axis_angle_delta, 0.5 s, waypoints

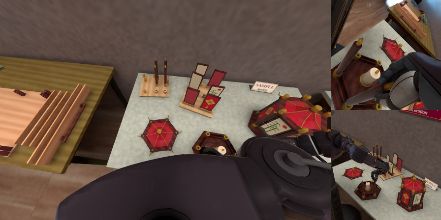R 89 -411 217, 0 1 -100, 34 94 1, 12, tips 12 24 104, 20 49 105, 5 48 106, -8 36 47, -18 35 43. Base. Camera 111 -17 693, 46 -10 -88, -21 -98 0

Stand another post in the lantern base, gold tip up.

position: 0.2 0.0 -0.1; rotation: -0.68 0.63 -0.38 0.1; gripper: 0.0; thumb: 0.0 1.2 -0.3; index: -0.1 -0.5 -0.2; middle: 0.0 -0.7 -0.3; ring: 0.0 -0.1 0.0; little: 0.1 -0.1 0.0
base: 0.0 0.0 0.0
